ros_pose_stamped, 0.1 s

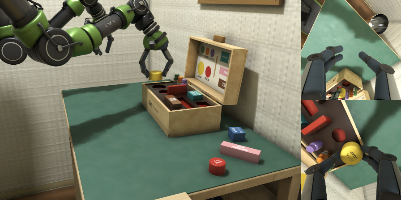R 624 0 142, 1 -1 -100, -91 42 -1, 44, tips 0 -30 145, 12 30 147, -12 31 146. L 477 260 191, 0 0 -100, 82 58 0, 36, tips 0 27 145, 12 -26 146, -12 -26 146. Base. Camera 269 -938 397, 31 89 -34, 94 -34 0
right_pose: {position: {x: 0.6240, y: -0.0005, z: 0.1420}, orientation: {x: -0.538, y: 0.843, z: -0.006, w: 0.002}}
right_gripper: {position: 0.0440}
right_thumb: {thumb_x: 0.0000, thumb_y: -0.0305, thumb_z: 0.1449}
right_index: {index_x: 0.0115, index_y: 0.0304, index_z: 0.1465}
right_middle: {middle_x: -0.0115, middle_y: 0.0310, middle_z: 0.1465}
left_pose: {position: {x: 0.4766, y: 0.2604, z: 0.1913}, orientation: {x: -0.461, y: -0.888, z: -0.001, w: 0.000}}
left_gripper: {position: 0.0364}
left_thumb: {thumb_x: 0.0000, thumb_y: 0.0274, thumb_z: 0.1452}
left_index: {index_x: 0.0115, index_y: -0.0262, index_z: 0.1465}
left_middle: {middle_x: -0.0115, middle_y: -0.0260, middle_z: 0.1463}
base: {forward: 0.0000, left: 0.0000, turn_left: 0.000}

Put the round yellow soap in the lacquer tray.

right_pose: {position: {x: 0.6389, y: 0.0124, z: 0.1322}, orientation: {x: -0.546, y: 0.838, z: -0.004, w: 0.005}}
right_gripper: {position: 0.0296}
right_thumb: {thumb_x: 0.0000, thumb_y: -0.0228, thumb_z: 0.1431}
right_index: {index_x: 0.0115, index_y: 0.0223, index_z: 0.1448}
right_middle: {middle_x: -0.0115, middle_y: 0.0230, middle_z: 0.1444}
left_pose: {position: {x: 0.4765, y: 0.2602, z: 0.1914}, orientation: {x: -0.461, y: -0.888, z: -0.001, w: 0.000}}
left_gripper: {position: 0.0366}
left_thumb: {thumb_x: 0.0000, thumb_y: 0.0276, thumb_z: 0.1452}
left_index: {index_x: 0.0115, index_y: -0.0263, index_z: 0.1464}
left_middle: {middle_x: -0.0115, middle_y: -0.0261, middle_z: 0.1463}
base: {forward: 0.0000, left: -0.0001, turn_left: 0.000}
